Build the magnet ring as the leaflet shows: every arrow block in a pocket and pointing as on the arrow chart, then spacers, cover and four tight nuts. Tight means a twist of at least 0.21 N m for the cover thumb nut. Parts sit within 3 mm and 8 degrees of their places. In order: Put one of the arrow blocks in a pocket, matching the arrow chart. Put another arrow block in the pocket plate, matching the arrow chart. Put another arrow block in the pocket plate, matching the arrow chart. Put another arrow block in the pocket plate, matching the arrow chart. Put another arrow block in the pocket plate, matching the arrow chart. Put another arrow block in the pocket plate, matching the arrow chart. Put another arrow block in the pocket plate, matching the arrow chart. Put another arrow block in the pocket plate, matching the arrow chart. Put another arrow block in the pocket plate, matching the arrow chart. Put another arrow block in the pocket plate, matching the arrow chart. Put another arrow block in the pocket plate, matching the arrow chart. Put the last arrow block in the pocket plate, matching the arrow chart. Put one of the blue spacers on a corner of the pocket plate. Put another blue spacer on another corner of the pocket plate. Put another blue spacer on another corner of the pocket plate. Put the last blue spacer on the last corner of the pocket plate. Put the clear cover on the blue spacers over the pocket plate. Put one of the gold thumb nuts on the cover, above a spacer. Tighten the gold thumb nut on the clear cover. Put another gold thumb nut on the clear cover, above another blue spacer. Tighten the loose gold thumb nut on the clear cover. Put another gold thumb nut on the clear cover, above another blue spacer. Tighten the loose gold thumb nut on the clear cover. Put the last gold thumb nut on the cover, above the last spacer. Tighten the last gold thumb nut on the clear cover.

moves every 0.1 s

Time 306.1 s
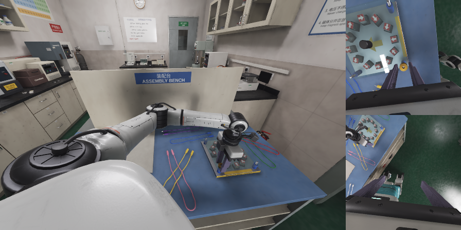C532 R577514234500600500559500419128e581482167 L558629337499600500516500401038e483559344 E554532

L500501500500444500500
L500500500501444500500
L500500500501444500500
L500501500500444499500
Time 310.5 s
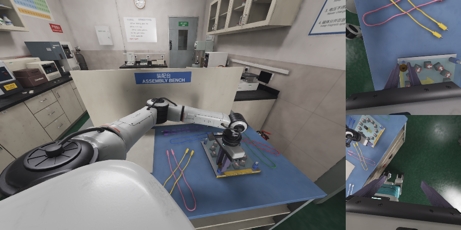C532 R577514234500600500559500419128e581482167 L558629337500600500484500599027e484554345 E554532

hold
hold
L500500501500500500514
L500500501500500500510
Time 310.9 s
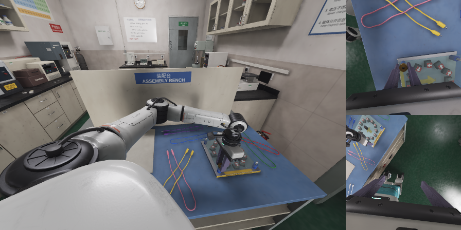C532 R577514234500600500559500419128e581482167 L558629337500600500486500599028e484554346 E554532

hold
hold
L500500499500496500500
L500500499500476500500
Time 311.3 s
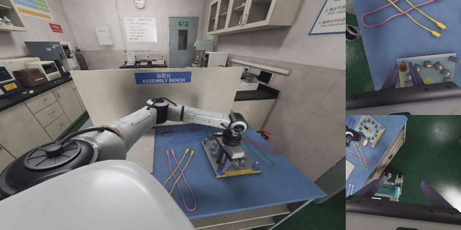C532 R577514234500600500559500419128e581482167 L558629337500600500478500598037e484554345 E554532

L500500499500455500500
L500500500500446500500
L501500500500444500500
L501500500500443500500e500499500
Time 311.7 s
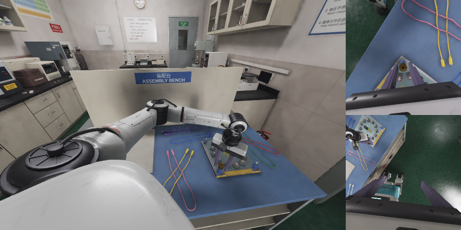C532 R577514234500600500559500419128e581482167 L558629337500600500414500551037e484555345 E554532

L500500500500443500500
L500500500500444500500
L500500500500444500500
L500500500500444500500
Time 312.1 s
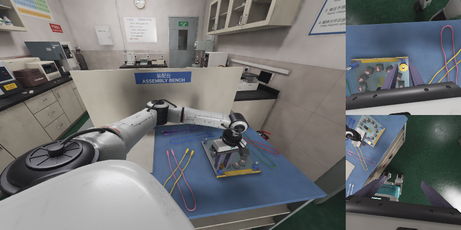C532 R577514234500600500559500419128e581482167 L558629337499600500405499468037e484556345 E554532

L500500500500444500500
L500500500501444500500
L500500500501444500500
L500500499500444499500
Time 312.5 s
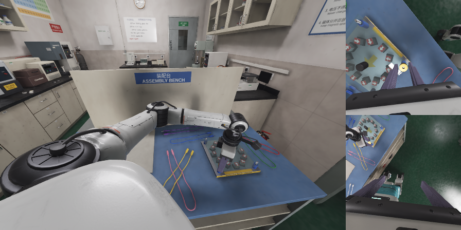C532 R577514234500600500559500419128e581482167 L558629337499600500463500407037e484558345 E554532

L499500500500443499500
L500500501500443500500
L500500500500444500500
L500500499500444500500
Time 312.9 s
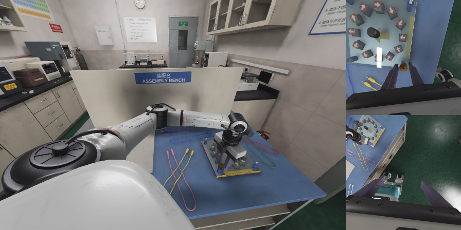C532 R577514234500600500559500419128e581482167 L558629337500600500546500411037e483560344 E554532

L500500500500444500500
L500500500501444500500
L500500500501444500500
L500500500500444500500
